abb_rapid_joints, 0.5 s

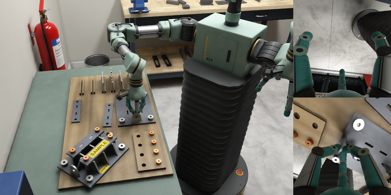R joints 93 42 -98 111 -122 92 -6, 493 -176 926, 11 8 -99, -67 -73 -14, 0, tips 0 -11 145, 4 5 143, -2 5 142. L joints 142 67 -105 115 -115 145 -96, 333 361 1186, 0 0 -100, 0 -100 0, 142, tips 0 82 147, 71 -41 147, -71 -41 147. Torso joints 355. Base. Camera 1208 510 1753, -61 -53 -60, -65 76 -1
T_ROB_R: MoveAbsJ [93.3,42.3,-98.1,110.5,-121.8,91.8,-6.1], vmax, fine, tool0;
T_ROB_R: g_MoveTo 0.0;
T_ROB_R: Set_thumb [0.0,-11.2,145.1];
T_ROB_R: Set_index [4.2,4.8,142.8];
T_ROB_R: Set_middle [-2.5,4.9,141.7];
T_ROB_L: MoveAbsJ [141.9,67.0,-104.9,114.7,-114.9,144.8,-96.3], vmax, fine, tool0;
T_ROB_L: g_MoveTo 142.1;
T_ROB_L: Set_thumb [0.0,82.0,146.6];
T_ROB_L: Set_index [71.1,-41.1,146.5];
T_ROB_L: Set_middle [-71.1,-41.0,146.5];
Set_torso [355.5];
Set_base [0.0,0.0,0.0];

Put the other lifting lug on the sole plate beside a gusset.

T_ROB_R: MoveAbsJ [92.6,42.2,-98.3,110.4,-122.3,91.2,-5.9], vmax, fine, tool0;
T_ROB_R: g_MoveTo 6.1;
T_ROB_R: Set_thumb [0.0,3.4,136.6];
T_ROB_R: Set_index [-9.8,-5.2,131.8];
T_ROB_R: Set_middle [9.9,-5.2,131.8];
